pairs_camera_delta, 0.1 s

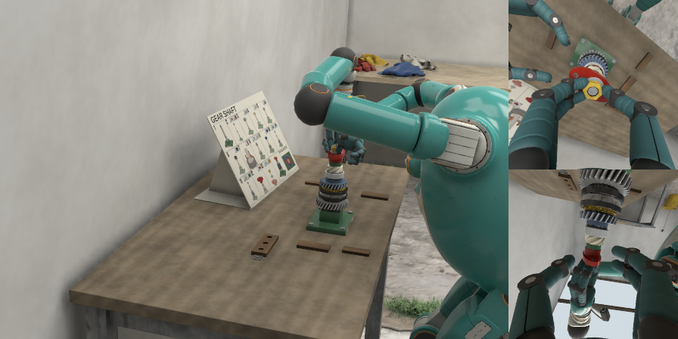R 249 -45 1985, -32 39 -86, 92 34 -19, 53, tips 0 -36 146, 12 34 146, -12 35 147. L 227 -65 1896, -3 95 31, 19 31 -93, 19, tips 0 20 145, 12 -15 145, -12 -17 146. Camera 766, 3 -95 -32

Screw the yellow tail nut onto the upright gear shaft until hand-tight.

R: position x=-1 y=-1 z=+0 rotation rx=+0.0 ry=+0.0 rz=+0.1 thumb thumb_x=+0 thumb_y=+0 thumb_z=+0 index index_x=+0 index_y=+0 index_z=+0 middle middle_x=+0 middle_y=+0 middle_z=+0 | L: position x=-1 y=+1 z=+0 rotation rx=-1.0 ry=+20.9 rz=+6.9 grip=-15 thumb thumb_x=+0 thumb_y=-8 thumb_z=-3 index index_x=+0 index_y=+4 index_z=+0 middle middle_x=+0 middle_y=+4 middle_z=-1
